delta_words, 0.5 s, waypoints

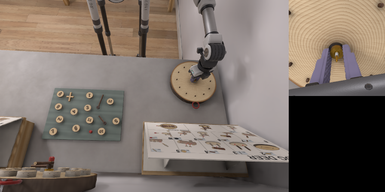R 306 728 406, -1 100 1, 93 1 38, 21. Base. Camera 1558, 5 92 38, 100 -5 0

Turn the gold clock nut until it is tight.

R away 1 tipaway 0 open 15 B499500500
